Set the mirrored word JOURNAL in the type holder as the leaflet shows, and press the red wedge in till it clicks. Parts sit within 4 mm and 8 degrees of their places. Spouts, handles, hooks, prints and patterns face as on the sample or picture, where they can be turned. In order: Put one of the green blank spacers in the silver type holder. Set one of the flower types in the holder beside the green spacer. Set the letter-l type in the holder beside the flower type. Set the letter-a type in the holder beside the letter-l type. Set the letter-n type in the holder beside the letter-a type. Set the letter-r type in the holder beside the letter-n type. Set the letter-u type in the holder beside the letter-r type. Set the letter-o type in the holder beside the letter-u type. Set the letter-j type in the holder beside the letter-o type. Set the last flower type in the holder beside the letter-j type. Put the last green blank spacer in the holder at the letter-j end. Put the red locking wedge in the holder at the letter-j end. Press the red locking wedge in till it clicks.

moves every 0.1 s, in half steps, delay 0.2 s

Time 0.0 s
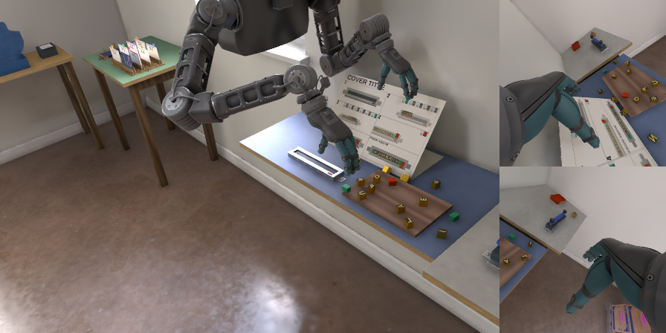C534 R534646466500600500559500419096t515488623i521606624m504606625r487607622e434618511 L601651567501600500440501580096t515512623i521394624m504394625r487393622e566655658

hold
R500496500 L500496500
R500486500e500486500 L500486500e500486500
R500470500e500470500 L500470500e500470502
R500456500e500458500 L500458500e500458500
R500450500e500456498 L500450500e503458494
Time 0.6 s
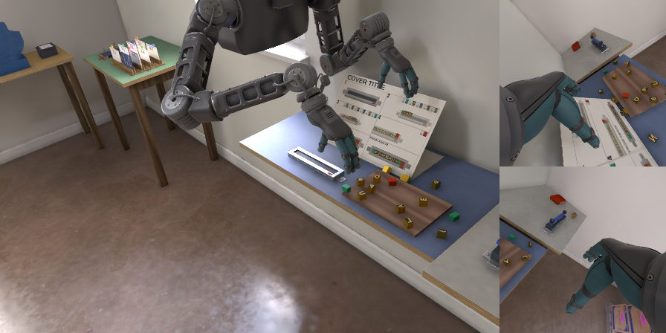C534 R534642467500600500559500419096t515488623i521606624m504606625r487607622e434615511 L601648567501600500440501580096t515512623i521394624m504394625r487393622e566652658

R500450500e502456498 L500450500e503458493
R500454500e500458500 L500454500e501458496
R500460500e500458500 L500458500e500458500
R500462500e500458500 L500460500e500458500
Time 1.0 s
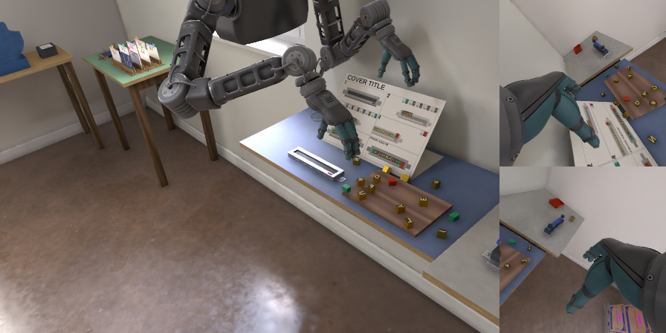C534 R534632467500600500559500419096t515488623i521606624m504606625r487607622e435606510 L601638567500600500440501580096t515512623i521394624m504394625r487393622e567643657

R500460500e500460500 L500460498e500458502
R500458500e500458500 L500458500e500458500
R500458500e500458500 L500458500e500458500
R500458500e500458500 L500460500e500458500
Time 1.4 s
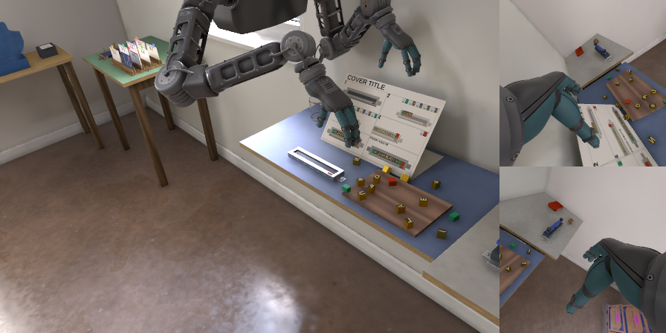C534 R534623467500600500559500419096t515488623i521606624m504606625r487607622e435597510 L601629567501600500440501580096t515512623i521394624m504394625r487393622e567634657

R500458500e500458500 L500460500e500458500
R500464500e500460502 L500464500e497458504
R500476500e499466504 L500476500e494462509
hold
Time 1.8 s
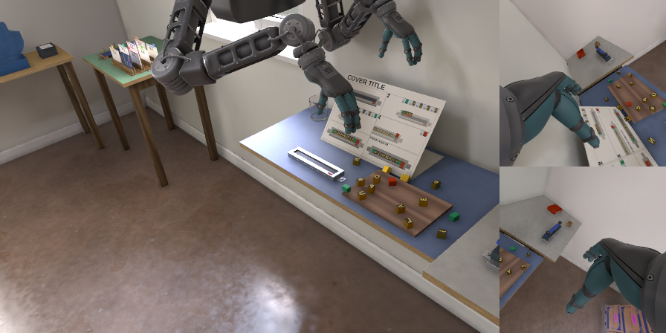C534 R534615467500600500559500419096t515488623i521606624m504606625r487607622e435590510 L601621567501600500440501580096t515512623i521394624m504394625r487393622e567628657

hold
hold
L500496500
hold
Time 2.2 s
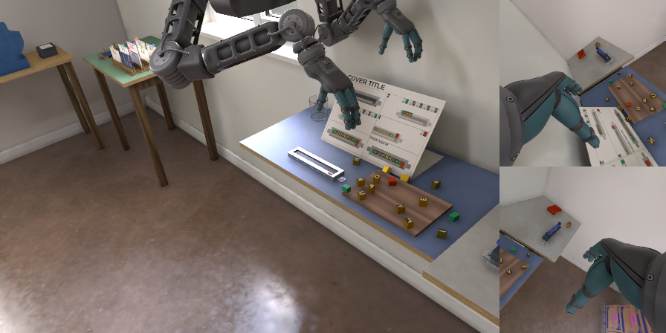C534 R534614467500600500559500419096t515488623i521606624m504606625r487607622e434586511 L601620567501600500440501580096t515512623i521394624m504394625r487393622e566623659

hold
B500500496
B501500489
B501500480
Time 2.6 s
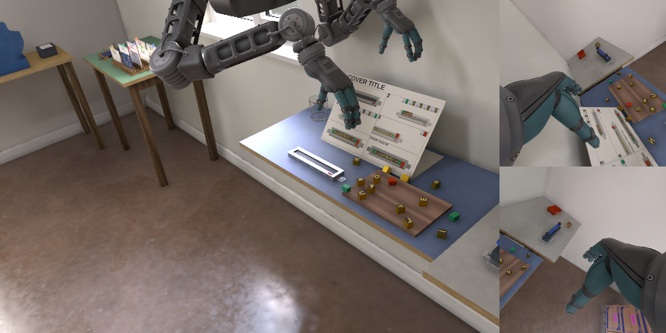C534 R534613467500600500559500419096t515488623i521606624m504606625r487607622e434586511 L601619567501600500440501580096t515512623i521394624m504394625r487393622e566623658

B502500473
B503500466
B503500459
B503500452
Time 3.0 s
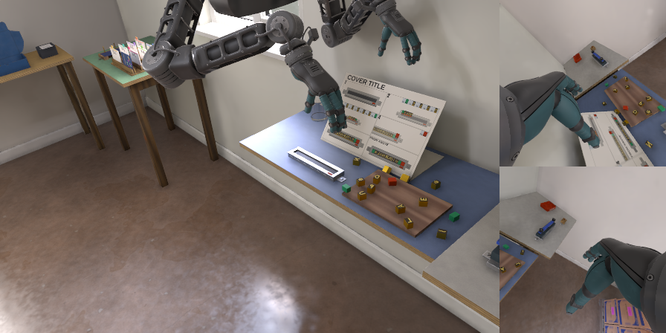C534 R525613464500600500554500416096t515488623i521606624m504606625r487607622e429586514 L597619560501600500445501584096t515512623i521394624m504394625r487393622e568623655

B504501446
B505501440
B505501434
B506501430
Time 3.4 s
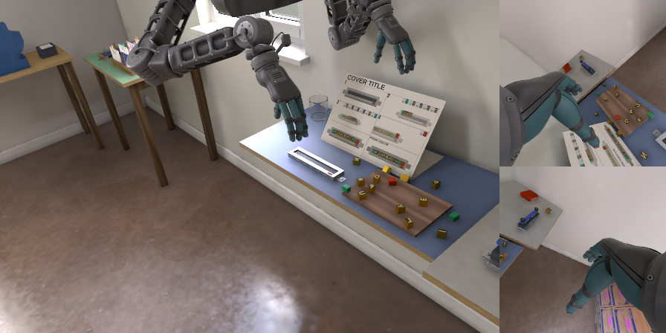C534 R499613461500600500539500408096t515488623i521606624m504606625r487607622e412586527 L587619543501600500460501592096t515512623i521394624m504394625r487393622e574623640

B506502426
B506502422
B506502419
B507503417
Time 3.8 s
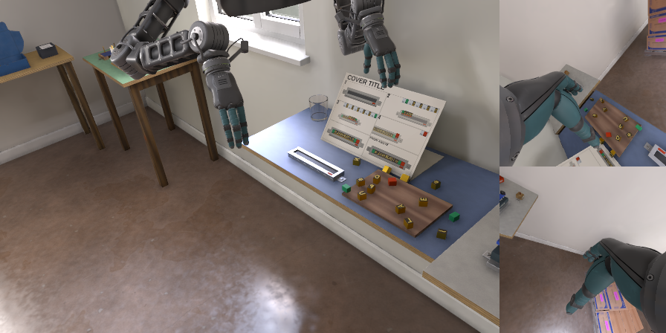C534 R470613462500600500521500402096t515488623i521606624m504606625r487607622e399586541 L572619526501600500478501598096t515512623i521394624m504394625r487393622e578623626

B507504415
B506505414
B506505414
B506504415
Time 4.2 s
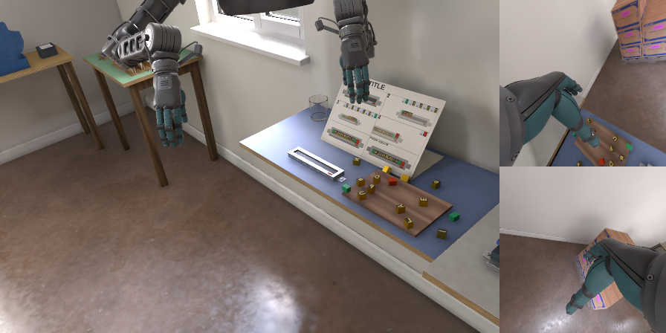C534 R430613474500600500493500400096t515488623i521606624m504606625r487607622e383586572 L546619507500600499506501600096t515512623i521394624m504394625r487393622e579623599

B505505416
B504505418
B504505421
B504505424
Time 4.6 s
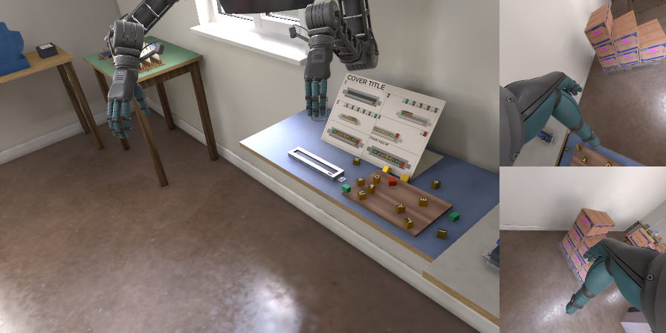C534 R399613494500600500468500405096t515488623i521606624m504606625r487607622e378586601 L520619498500600500531500595096t515512623i521394624m504394625r487393622e574623579

B503505428
B503505433
B502505438
B501504443
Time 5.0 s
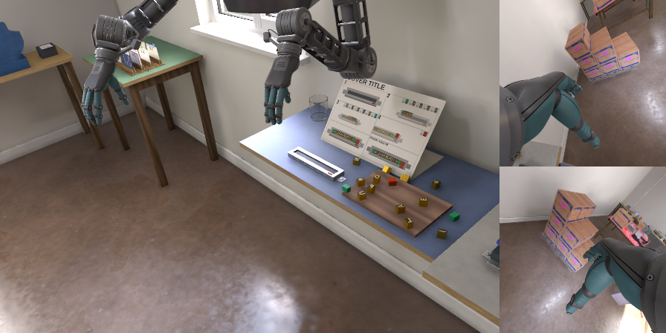C534 R378613518500600500449500414096t515488623i521606624m504606625r487607622e380586627 L496619495500600499551500586096t515512623i521394624m504394625r487393622e567623563

B501503449
B501503456
B501503463
B501502470
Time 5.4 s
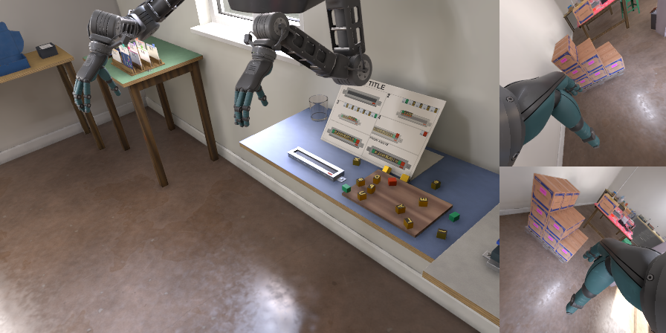C534 R366613537500600500436500423096t515488623i521606624m504606625r487607622e385586645 L479619497500600499563501577096t515512623i521394624m504394625r487393622e560623553

B500501477
B500501485
B500501493
hold
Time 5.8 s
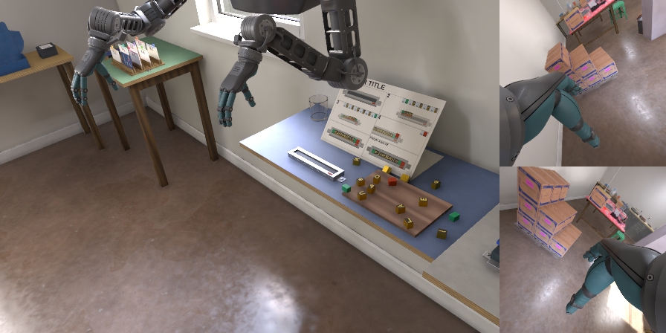C534 R362613547500600500431500428096t515488623i521606624m504606625r487607622e388586653 L472619499500600499569500573096t515512623i521394624m504394625r487393622e556623549

hold
hold
hold
hold
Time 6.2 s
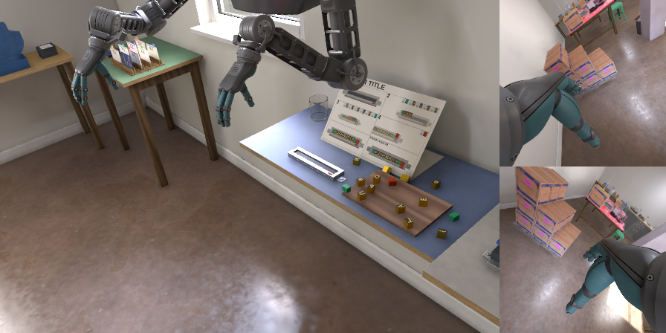C534 R362613547500600500430500428096t515488623i521606624m504606625r487607622e388586653 L472619499500600499569501572096t515512623i521394624m504394625r487393622e556623549

hold
L498500498498500500500
L495502493494500501500
L488506486489500502500e512496488
L485508481485502503500e520494479
L480510476479502504500e525492474
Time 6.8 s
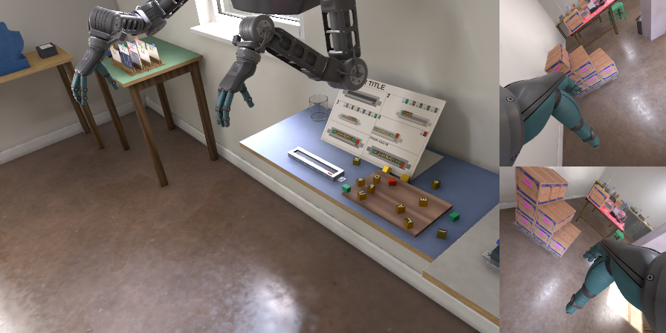C534 R362613547500600500430500428096t515488623i521606624m504606625r487607622e388586653 L471619498499600496569503572096t515512623i521394624m504394625r487393622e557623548

L476512475475504505500e530490473
L473514472468508506500e534486470
L471516472466512506500e539482465
L468520478464516507500e542478459
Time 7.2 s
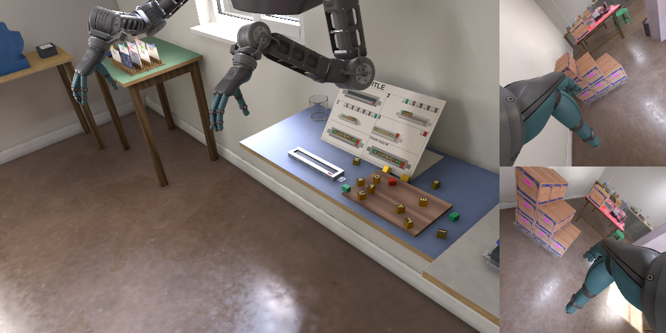C534 R362613547500600500430500428096t515488623i521606624m504606625r487607622e388586653 L466621492496598480570517569096t515512623i521394624m504394625r487393622e563621542

L464522485462522509500e547474456
L466530496462530507500e549470454
L470540507462536505500e551464455
L478550520465544504500e554458453
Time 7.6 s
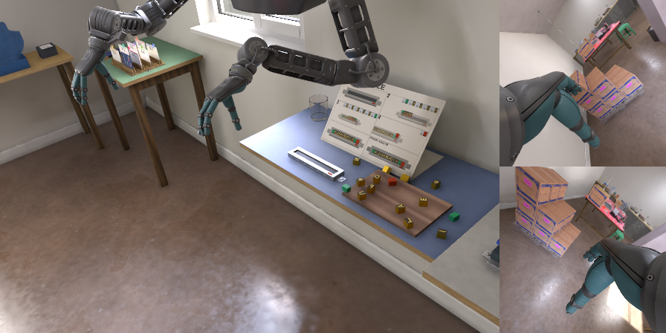C534 R362613547500600500430500428096t515488623i521606624m504606625r487607622e388586653 L459625487487589456577537551096t515512623i521394624m504394625r487393622e572615532

L489562535469550500500e554452451
L503576547474556497500e552448451
L521590559479562492500e549442454
L544602569486564485500e547438456
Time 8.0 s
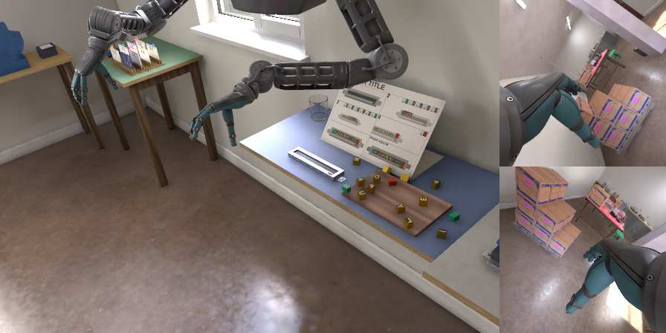C534 R362613547500600500430500428096t515488623i521606624m504606625r487607622e388586653 L454636491469575442588546513096t515512623i521394624m504394625r487393622e583606522

L571612574493564480500e543436457
L598616573501564474500e540434459
L627616571506562469500e536432462
L649606565509560465500e531432465
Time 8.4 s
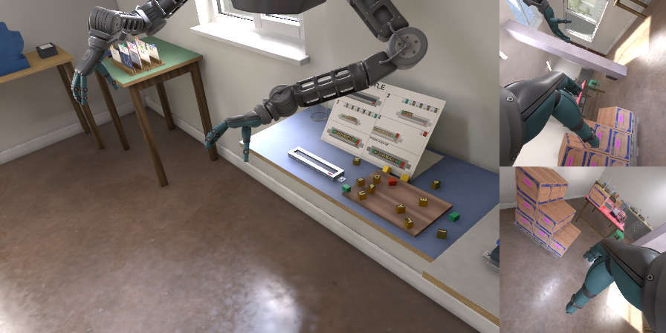C534 R362613547500600500430500428096t515488623i521606624m504606625r487607622e388586653 L465659506453575454588535467096t515512623i521394624m504394625r487393622e592593514

L667598556512554459500e526434468
L675580545516548458500e522436472
L679564534516542456500e519440477
L672546524516536458500
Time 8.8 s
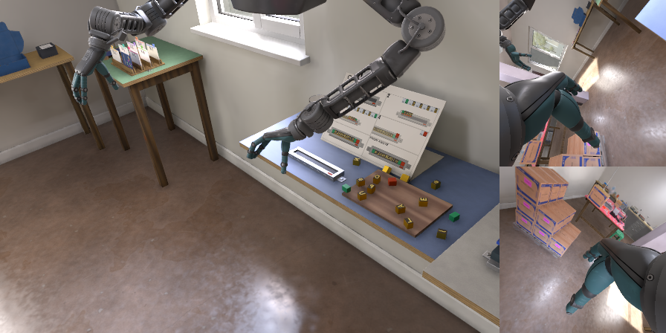C534 R362613547500600500430500428096t515488623i521606624m504606625r487607622e388586653 L498681519461589477574516435096t515512623i521394624m504394625r487393622e599579508

L659532518513528462500
L639518510513522466500
L615508507511518472500
L587504504508514477500
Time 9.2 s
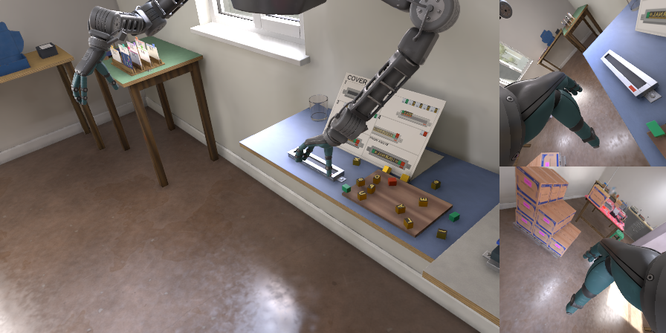C534 R362613547500600500430500428096t515488623i521606624m504606625r487607622e388586653 L534691525485599494559504419096t515512623i521394624m504394625r487393622e602569504

L558502503505508485500
L529500499503504493500
hold
L498500502500500500500
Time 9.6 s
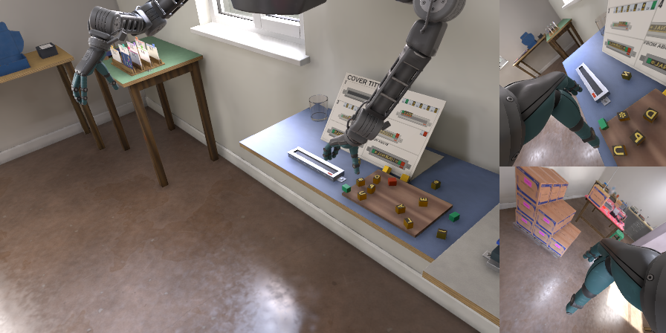C534 R362613547500600500430500428096t515488623i521606624m504606625r487607622e388586653 L552692526500600500552500415096t515512623i521394624m504394625r487393622e602565504

L498500502
hold
Lm500501500
Li498500500m500512501r500507501
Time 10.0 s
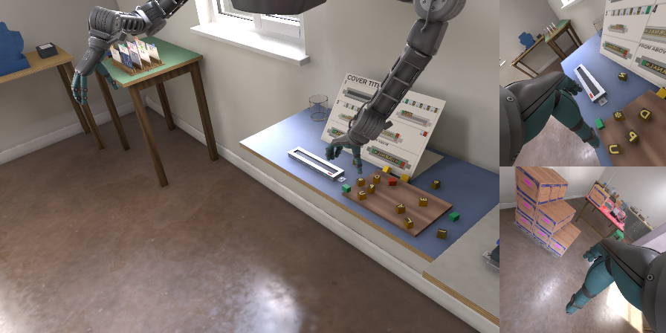C534 R362613547500600500430500428096t515488623i521606624m504606625r487607622e388586653 L552692526500600500552500414096t515512623i521394624m504394625r487393622e602565504

Li496500500m500543488r500533498
Li495500500m501558464r502562474
Lm502545454r502556453
Li498500500m502521464r504531450
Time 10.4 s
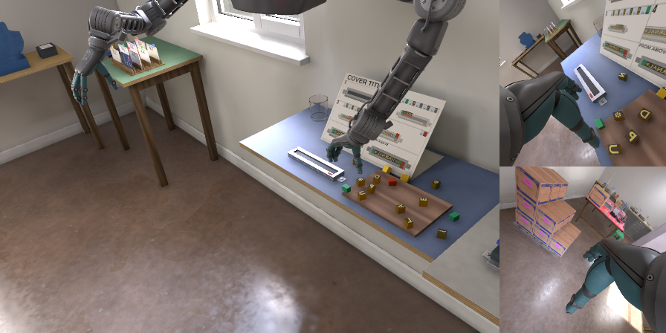C534 R362613547500600500430500428096t515488623i521606624m504606625r487607622e388586653 L552692526500600500552500414082t515512623i518394624m504436614r486428618e602565504

Lm501505484r502508471
Lm501502493
Lm500501496r500500495
L505500497500502500500t500490501i499510501m500500497
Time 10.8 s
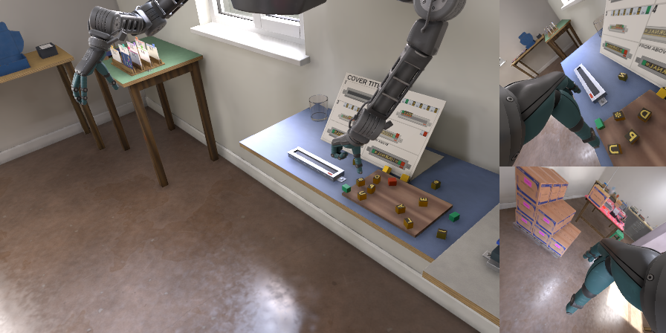C534 R362613547500600500430500428096t515488623i521606624m504606625r487607622e388586653 L552692526500600500552500414072t515512623i516395624m506456578r490460570e602565504

L512502492500508500500t500488501i500511501
L528506481500520500500t500486501i500513501
L549510468500534500500t500488500i500513500
L572514454500548500500t500487500i500514500
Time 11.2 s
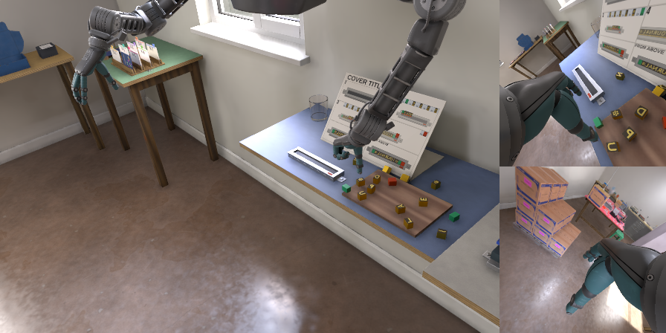C534 R362613547500600500430500428096t515488623i521606624m504606625r487607622e388586653 L555692524500600500546500411054t515501624i515406625m506456575r490460566e602565503

L588518441500560500500t500487500i500512500
L600520433500568500500t500488500i500512500
L606522432500570500500t500490500i500510500
L608522433498572498500t500492500i500505500
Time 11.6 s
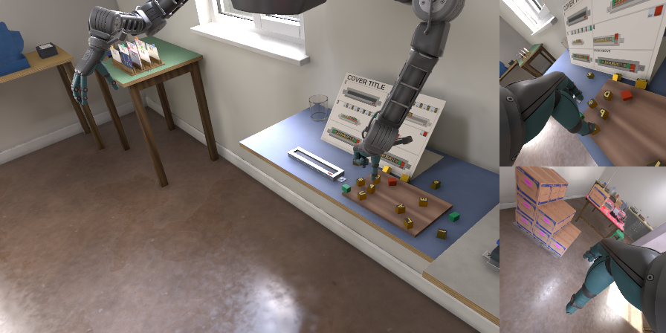C534 R362613547500600500430500428096t515488623i521606624m504606625r487607622e388586653 L572696512500600500506500400031t515486624i515422625m506456575r490460566e601567503

L607522431498572498500t500498500i500503500
L607520431498572500500t500498500
L607520431500574500500t500496499i500506499m500500499r500500499
L606522432498574500500t500498500i500501500m500500499r500500499
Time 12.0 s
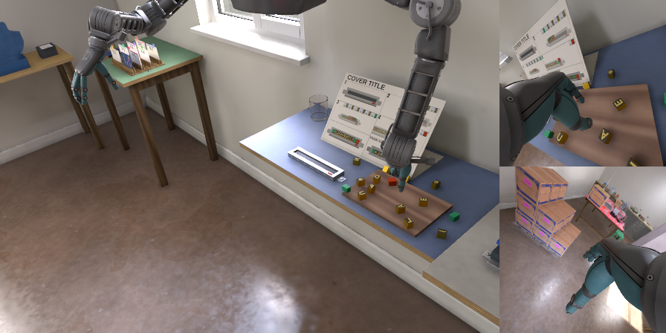C534 R362613547500600500430500428096t515488623i521606624m504606625r487607622e388586653 L595700497500600499455500411022t515479624i515428625m506456575r490460566e600570503

L604522434498570500500t500494499i500506499
L595524440498564500500t500501500i500498500m500500501r500500501
L576528451498552500500m500500501r500500501
L551534469498536500500
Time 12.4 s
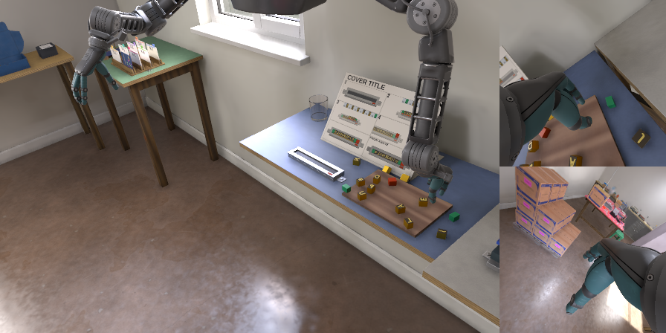C534 R362613547500600500430500428096t515488623i521606624m504606625r487607622e388586653 L617705483500600499417500444016t515475624i516432625m506456574r490460566e599574505

L525534484498518500500
L507528495
L500514498498502500500
hold
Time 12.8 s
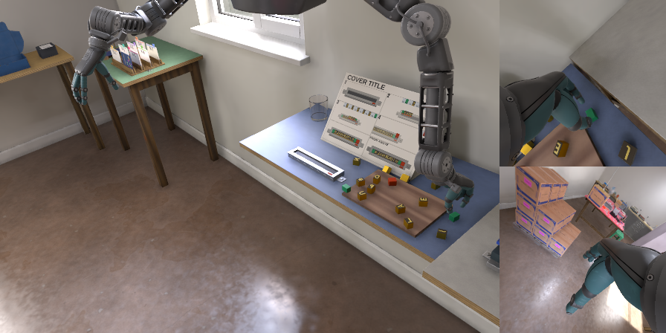C534 R362613547500600500430500428096t515488623i521606624m504606625r487607622e388586653 L624711479500600499409500458020t515478624i516429625m506456574r490460566e596582507

L500500500500500500500
hold
hold
hold
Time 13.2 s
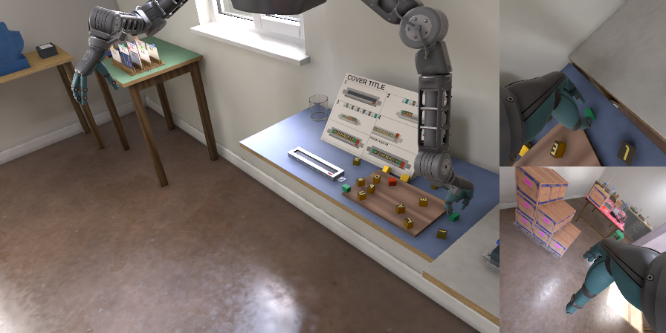C534 R362613547500600500430500428096t515488623i521606624m504606625r487607622e388586653 L624711479500600499409500459020t515478624i516429625m506456574r490460566e596582507

L500510500
L500520500500498500500t500496500i500503500
L498526500500496500500
L498524500500496500500
L500514500t500497500i500503500
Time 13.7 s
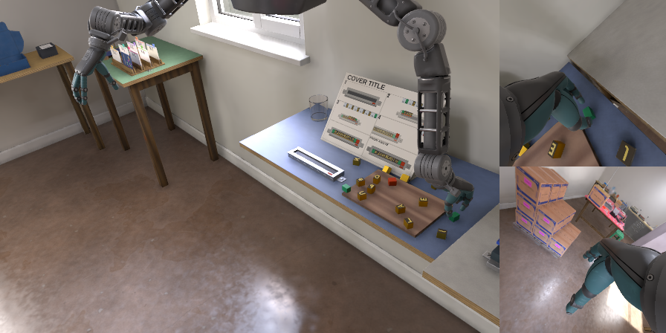C534 R362613547500600500430500428096t515488623i521606624m504606625r487607622e388586653 L624714479500600499409500458018t515476624i516430625m506456574r490460566e594586508

Lt500497500
Li500503500
Lt500497500i500503500
Lt500497500
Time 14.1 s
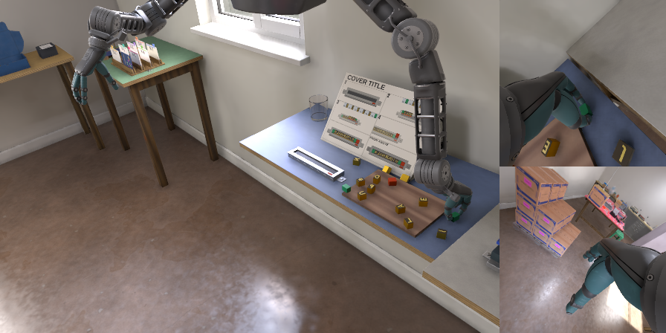C534 R362613547500600500430500428096t515488623i521606624m504606625r487607622e388586653 L624717479500600499410500456013t515473624i516433625m506456574r490460566e592589509

Lt500501500i499500500
Lt500495499i500505499m500500499r500500499
Lt501490497i501510497m500500497r500500497
Lt501487496i502513496
Lm500500497r500500497
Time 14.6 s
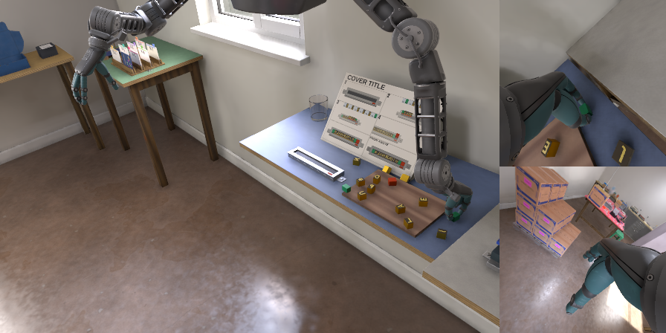C534 R362613547500600500430500428096t515488623i521606624m504606625r487607622e388586653 L624717479500600499410500456011t515471624i515434625m506456574r490460566e592589509

L500498500t501487497i502512497m500500497r500500497
L500488500m500500497r500500497
L500472500m500500497r500500497
L500446502
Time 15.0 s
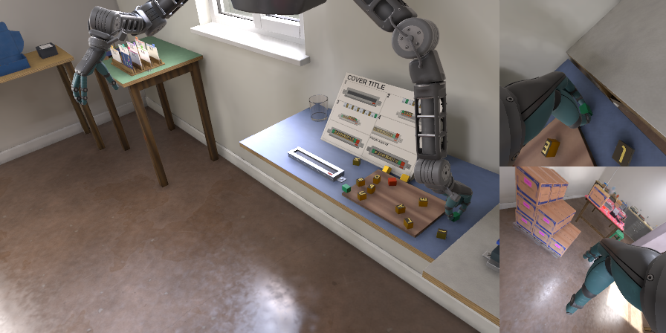C534 R362613547500600500430500428096t515488623i521606624m504606625r487607622e388586653 L624716479500600499410500456009t515470624i516435625m506456570r490459562e593587509

L492430511500498502500i501513496m500500497r500499497
L467442536
L437468565499496504500m500500497r500499497
L415488584499496504500
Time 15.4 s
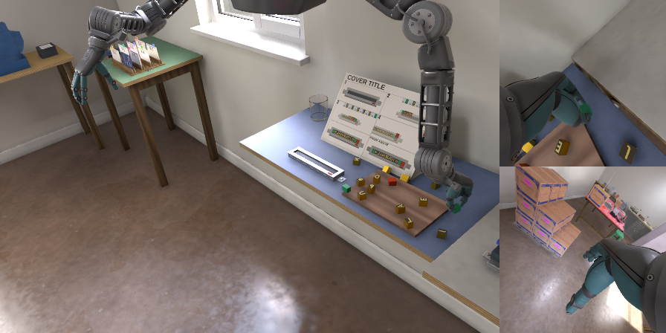C534 R362613547500600500430500428096t515488623i521606624m504606625r487607622e388586653 L622705480500600498410499456009t515469624i516435625m506456567r490459559e600572505

L412496589499496504500m500499498r500499498
L410500591499496504500
L409500593499496504500
L409500593497496506500
